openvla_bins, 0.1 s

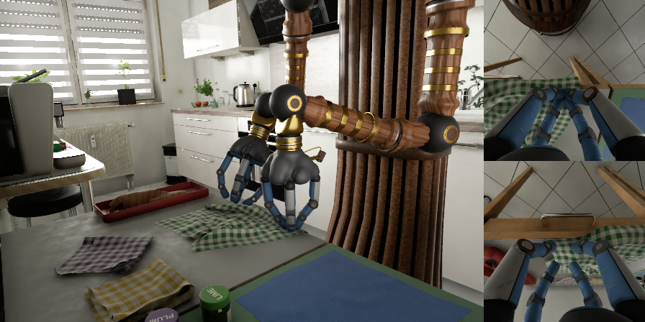R -17 101 946, -35 93 -10, -9 -14 -99, 43, tips 0 -35 182, 33 0 181, 0 28 178, -28 0 179. L 118 147 788, 6 97 21, 99 -3 -16, 5, tips 0 12 179, 13 0 179, 0 -12 179, -12 0 179. Base. Camera 1100, -5 -97 -22

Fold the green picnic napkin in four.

124 128 125 128 128 127 49 128 130 127 127 128 128 128 128 128 128 128 128 128 128 128 128 128 128 1 128 128 128 128 128 128 128 128 128 128 128 128 128 128 128
